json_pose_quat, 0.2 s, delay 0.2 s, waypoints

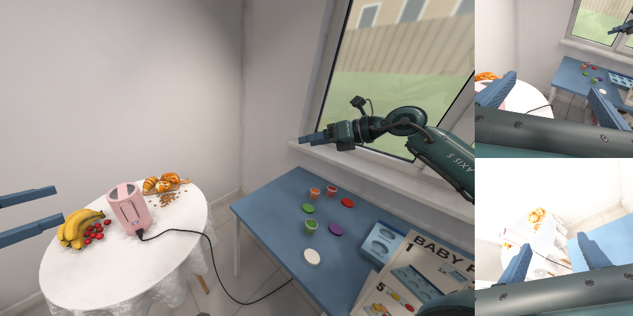R 522 -320 1176, 68 54 -49, 40 -84 -37, 70. L 417 322 1135, 62 -76 -19, -78 -63 -1, 110. Base. Camera 118 -17 1387, 84 -16 -52, -18 -98 0
{"right": {"position": [0.522, -0.320, 1.176], "rotation": [0.266, -0.857, -0.103, -0.429], "gripper": 0.070}, "left": {"position": [0.417, 0.322, 1.135], "rotation": [0.271, 0.694, -0.334, 0.577], "gripper": 0.110}, "base": [0.000, 0.000, 0.000]}

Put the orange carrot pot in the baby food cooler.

{"right": {"position": [0.521, -0.320, 1.177]}, "left": {"position": [0.417, 0.322, 1.134]}, "base": [0.011, -0.018, 0.053]}
